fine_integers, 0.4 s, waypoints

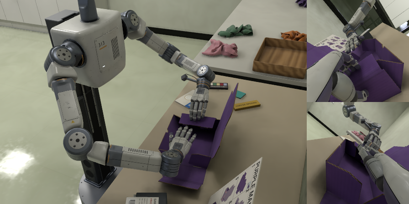R 514 -105 54, -10 46 -88, -19 86 47, 29, tips 55 104 74, 27 144 97, 4 153 102, -18 145 97, -39 120 89. L 485 107 83, 9 -44 -89, -18 87 -45, 55, tips 15 -14 124, 21 -82 126, 4 -86 126, -12 -81 122, -28 -83 109. Base. Camera 946 -925 964, -45 68 -57, 86 51 -7
51423,-10508,5395,3226,-29795,-7502,2941,5542,10412,7412,2664,14362,9677,422,15345,10181,-1756,14452,9713,-3948,12034,8851,48498,10663,8330,-3124,29921,-7196,5474,1485,-1418,12426,2120,-8217,12554,415,-8566,12564,-1219,-8099,12167,-2787,-8325,10929,0,0,0

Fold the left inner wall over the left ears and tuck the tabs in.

51216,-11919,6002,4275,-31449,-8021,2943,5492,10392,7411,2653,14315,9712,447,15379,10119,-1761,14453,9709,-3973,12264,8528,48469,10838,7811,-3156,30033,-7037,4098,1493,-1251,12426,2089,-7943,12552,402,-7618,12446,-1215,-8141,12168,-2776,-8384,10918,-1,-1,0
